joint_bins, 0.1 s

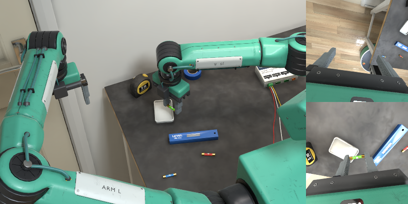R joints 84 -3 -86 70 -98 93 -42, 597 138 871, -1 -1 -100, -91 -42 1, 39. L joints -24 124 28 98 120 -86 22, 534 457 1087, 0 0 -100, 0 -100 0, 110. Torso joints 555. Camera -367 482 2074, 63 -18 -75, -35 -94 -6

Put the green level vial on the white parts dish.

127 123 128 115 126 126 144 72 128 128 128 128 128 128 128 255 128
